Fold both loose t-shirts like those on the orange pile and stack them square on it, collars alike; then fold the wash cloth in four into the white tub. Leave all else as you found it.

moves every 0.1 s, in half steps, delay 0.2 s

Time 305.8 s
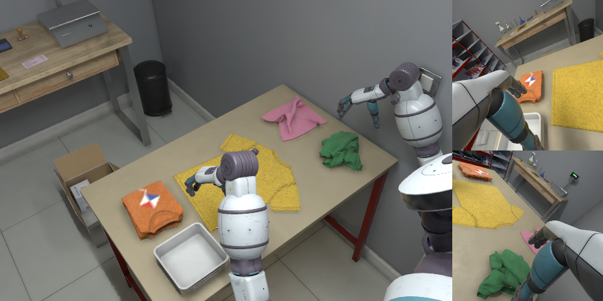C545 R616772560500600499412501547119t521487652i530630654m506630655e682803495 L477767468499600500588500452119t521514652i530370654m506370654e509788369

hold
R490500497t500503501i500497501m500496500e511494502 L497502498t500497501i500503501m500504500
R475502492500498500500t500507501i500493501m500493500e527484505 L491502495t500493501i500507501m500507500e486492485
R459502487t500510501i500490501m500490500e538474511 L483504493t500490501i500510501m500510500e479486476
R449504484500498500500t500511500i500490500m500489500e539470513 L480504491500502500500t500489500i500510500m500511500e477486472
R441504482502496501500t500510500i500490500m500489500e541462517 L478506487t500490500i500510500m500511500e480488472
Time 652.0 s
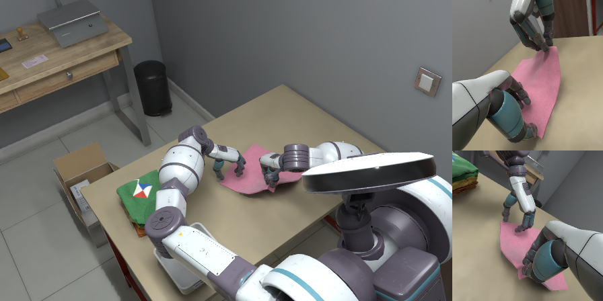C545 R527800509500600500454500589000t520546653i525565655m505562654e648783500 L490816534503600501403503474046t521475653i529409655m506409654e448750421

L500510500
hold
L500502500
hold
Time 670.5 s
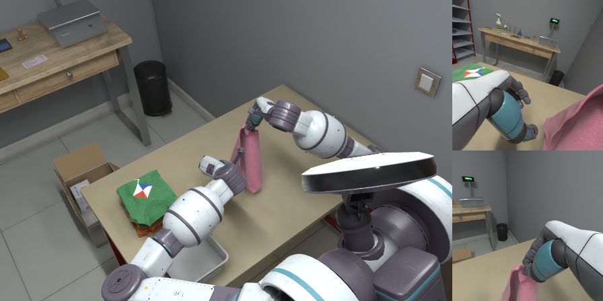C545 R509751538455587521515485598000t519546653i525565655m505562654e621780509 L484784516528573562591500459049t521477653i530407654m506407654e424756379

hold
hold
hold
hold
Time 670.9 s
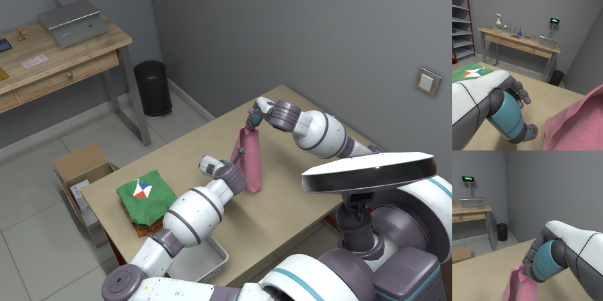C545 R509751538455587521515485598000t519546653i525565655m505562654e621780509 L484784516528573562591500459049t521477653i530407654m506407654e424756379

hold
hold
hold
hold
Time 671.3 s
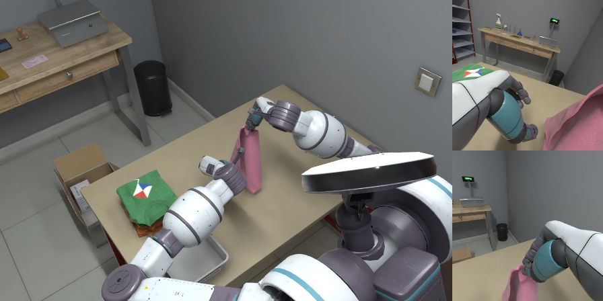C545 R509751538455587521515485598000t519546653i525565655m505562654e621780509 L484784516528573562591500459049t521477653i530407654m506407654e424756379

hold
hold
hold
hold
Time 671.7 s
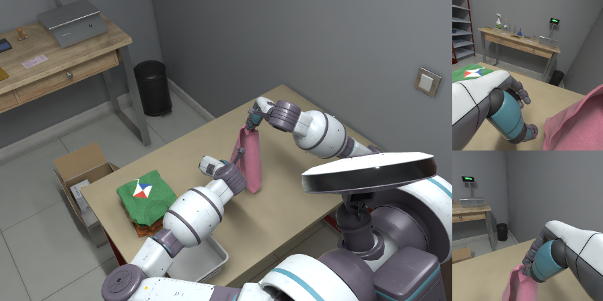C545 R509751538455587521515485598000t519546653i525565655m505562654e621780509 L484784516528573562591500459049t521477653i530407654m506407654e424756379

hold
hold
hold
hold
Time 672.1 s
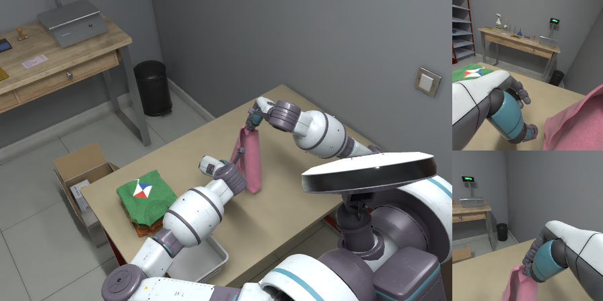C545 R509751538455587521515485598000t519546653i525565655m505562654e621780509 L484784516528573562591500459049t521477653i530407654m506407654e424756379

hold
hold
hold
hold
hold
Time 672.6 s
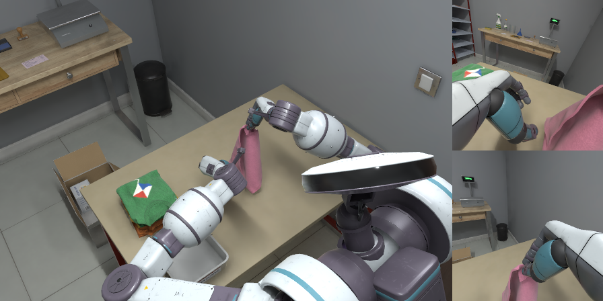C545 R509751538455587521515485598000t519546653i525565655m505562654e621780509 L484783516528573562591500459049t521477653i530407654m506407654e424756379

hold
hold
L503510502500496500500
L507518504500492500500
L512526507500488500500
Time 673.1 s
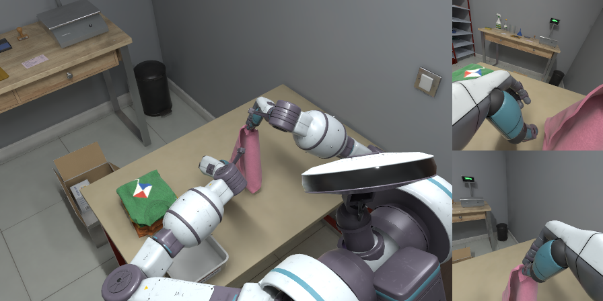C545 R509751538455587521515485598000t519547653i525565655m505562654e621780509 L484784516528573562591500459049t521477653i530407654m506407654e425757380

L514528508500486500500
L516532509499486502500e522522529
L515532511499484502500e525520533
L516532512500484500500e526524534
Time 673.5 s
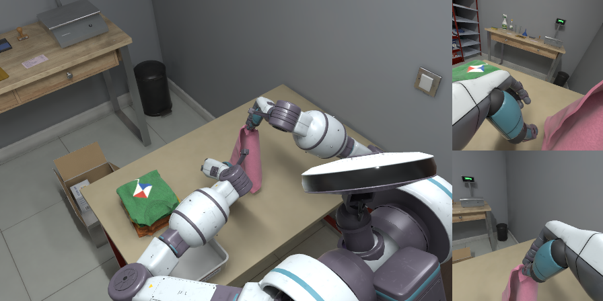C545 R510751538455587521515485598000t519547653i525565655m505562654e621780509 L486789518523573565594499467049t521477653i530407654m506407654e429762385

L519532511500484500500e529528533
L521530512500484500500e533526535
L520526514500484500500
L520528514499484502500
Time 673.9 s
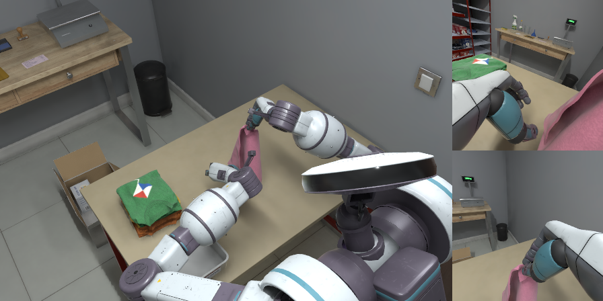C545 R509751538455587521515485598000t519547653i525565655m505562654e621780509 L489796521515573567598499479049t521477653i530407654m506407654e435767391

L521528515499486502500
L521526519500488500500
L521526524500488500500e533516535
L517524526500490500500
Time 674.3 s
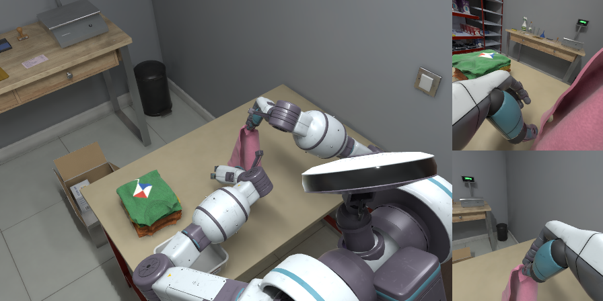C545 R510751538455587521515485598000t519547653i525565655m505562654e621780508 L493801523508573568599500488049t521477653i530407654m506407654e442772398

L512520528500492500500
L504518525500494500500
L497512524
L490508524
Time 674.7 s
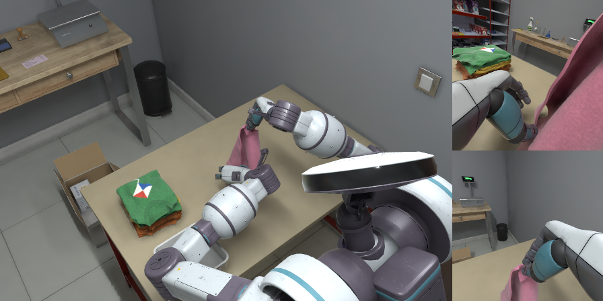C545 R510751538455587521515485598000t519547653i525565655m505562654e621780509 L496806529504573568600499495049t521477653i530407654m506407654e448775404

L485504526e504492514
L483502525e502490513
L485500521e501492510
L491502511
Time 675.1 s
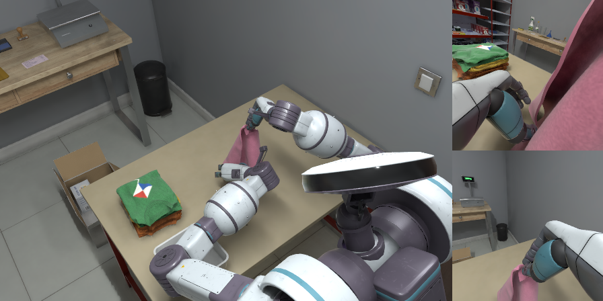C545 R509751538455587521515485598000t519547653i525565655m505562654e621780509 L493807535503573568600500496049t521477653i530407654m506407654e449774407

hold
hold
hold
hold
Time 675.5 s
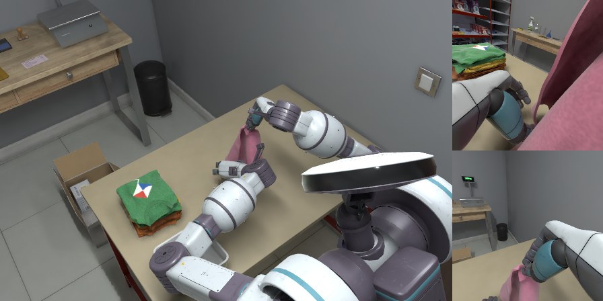C545 R509751538455587521515485598000t519547653i525565655m505562654e621780509 L492807536503573568600500495049t521477653i530407654m506407654e449774407

hold
hold
hold
hold
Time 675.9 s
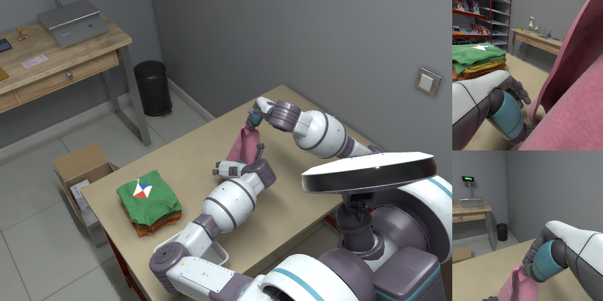C545 R509751538455587521515485598000t519547653i525565655m505562654e621780509 L492807536503573568600500495049t521477653i530407654m506407654e449774407

hold
hold
hold
hold
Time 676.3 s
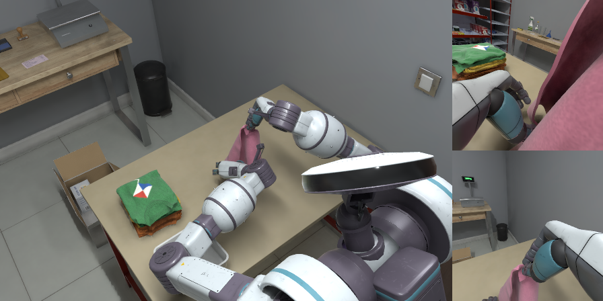C545 R509751538455587521515485598000t519547653i525565655m505562654e621780509 L492807536503573568600500495049t521477653i530407654m506407654e449774407

hold
hold
hold
hold
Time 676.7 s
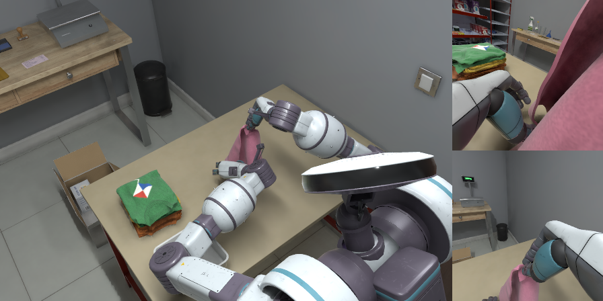C545 R509751538455587521515485598000t519547653i525565655m505562654e621780509 L492807536503573568600500495049t521477653i530407654m506407654e449774407

hold
hold
hold
hold
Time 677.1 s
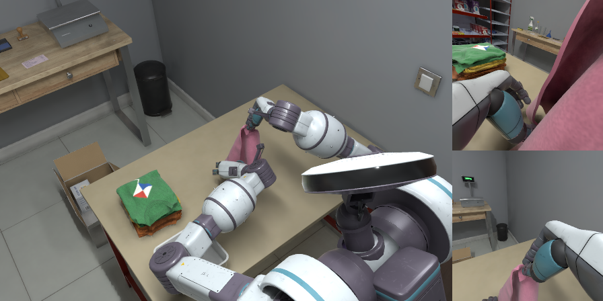C545 R509751538455587521515485598000t519547653i525565655m505562654e621780509 L492807536503573568600500495049t521477653i530407654m506407654e449774407

L504496498502502501500
L506490494504504500500
L507486492507508500500
L509484493508512498500
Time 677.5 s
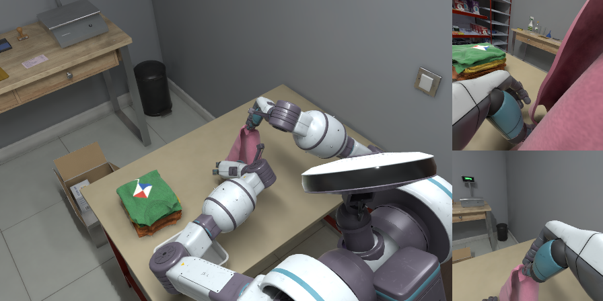C545 R510751538455587521515485598000t519547653i525565655m505562654e621780509 L493807536504572569600500495049t521477653i530407654m506407654e448774406

L506484494510512499500
L505482496510512499500
L504482500510512499500e482490483
L503482502510512499500
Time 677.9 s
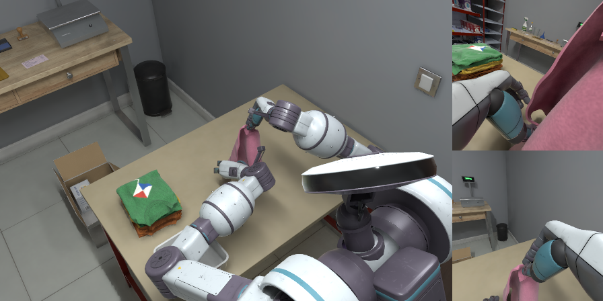C545 R509751538455587520515485598000t519547653i525565655m505562654e621780509 L494803535511567573599500486049t521477653i530407654m506407654e445774402

L502484504508512498500
L502484504508512498500
L499482506511512497500
L499486506509512496500
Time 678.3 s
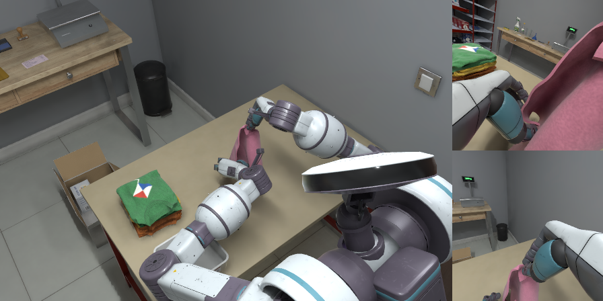C545 R510751538455587520515485598000t519547653i525565655m505562654e621780508 L496800536517563576598500479049t521477653i530407654m506407654e442772399

L494490510506510497500
L489492515505506499500e491490495
L483496520e495488501
L482496522502502501500
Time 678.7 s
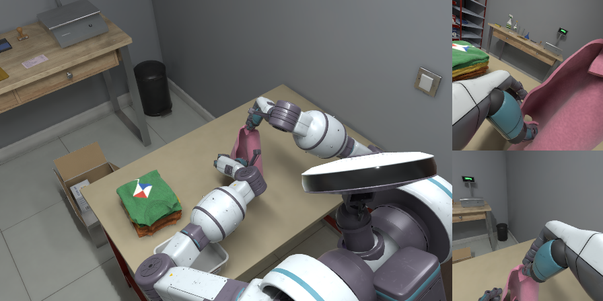C545 R509751538455587521515485598000t519547653i525565655m505562654e621780508 L495797538524558578596500471049t521477653i530407654m506407654e440771396

L486498515
L494500506
hold
hold
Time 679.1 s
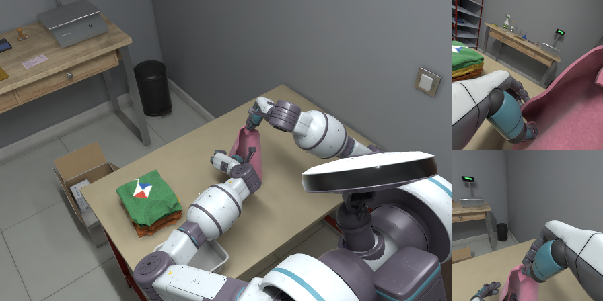C545 R509751538455587521515485598000t519547653i525565655m505562654e621780508 L492796541524558578595500470049t521477653i530407654m506407654e439770397

hold
hold
hold
hold
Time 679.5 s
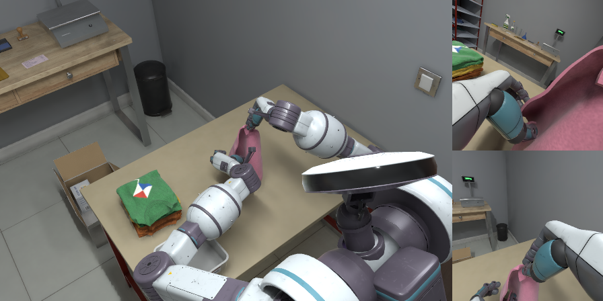C545 R510751538455587521515485598000t519547653i525565655m505562654e621780508 L492796541524558578595500470049t521477653i530407654m506407654e440770397

hold
hold
hold
hold
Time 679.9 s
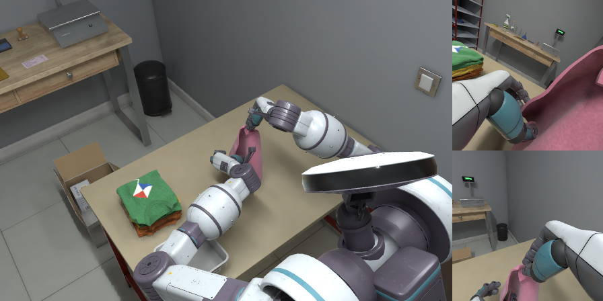C545 R509751538455587521515485598000t519547653i525565655m505562654e621780508 L492796541524558578595500470049t521477653i530407654m506407654e440770397

hold
hold
hold
hold
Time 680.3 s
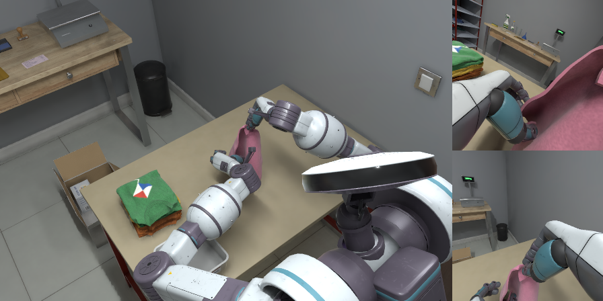C545 R509751538455587521515485598000t519547653i525565655m505562654e621780508 L492796541524558578595500470049t521477653i530407654m506407654e440770397

hold
hold
hold
hold
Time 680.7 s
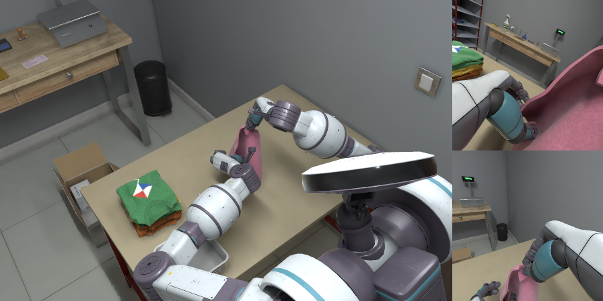C545 R509751538455587521515485598000t519547653i525565655m505562654e621780508 L492796541524558578595500470049t521477653i530407654m506407654e440770397

hold
L504502489
L509506477
L509506468
